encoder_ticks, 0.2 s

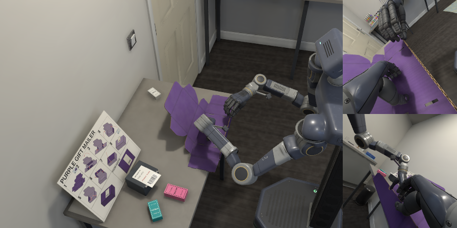R joints 71 12 -67 102 85 -69 -68, 452 -64 946, 32 62 -72, 33 64 70, 23, tips 10 29 123, 21 67 125, 4 67 125, -12 68 121, -28 70 109. L joints 25 58 -65 68 78 -73 -56, 542 43 888, 6 1 -100, -7 100 1, 60, tips 15 -9 125, 21 -85 125, 4 -84 125, -12 -85 122, -26 -83 111. Torso joints 588. Base. Camera 172 1191 2377, 30 -60 -74, -93 -35 -9
2856,2183,1290,3207,3011,1268,1269,23,10,29,123,21,67,125,4,67,125,-12,68,121,-28,70,109,2328,2708,1310,2827,2938,1213,1414,60,15,-9,125,21,-85,125,4,-84,125,-12,-85,122,-26,-83,111,588,0,0,2048

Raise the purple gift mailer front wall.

2937,2075,1297,3206,3006,1160,1183,25,11,27,124,21,67,126,4,67,125,-12,68,121,-28,70,109,2319,2707,1296,2815,2922,1213,1417,62,15,-9,124,22,-87,126,4,-84,125,-13,-85,122,-27,-87,110,587,0,0,2048
